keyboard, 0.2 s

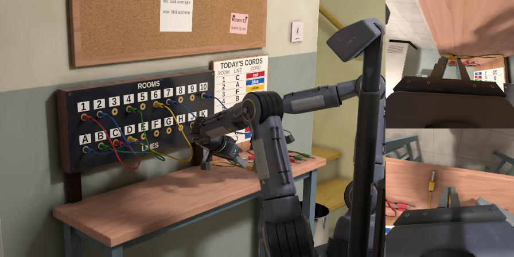R 222 583 1816, -22 97 14, -53 0 -85, 5. L 157 559 1780, 57 64 51, -67 0 74, 33. Base. Camera 630, 0 24 97, 100 0 0

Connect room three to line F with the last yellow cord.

R> a1 r2 w2 q7 x5
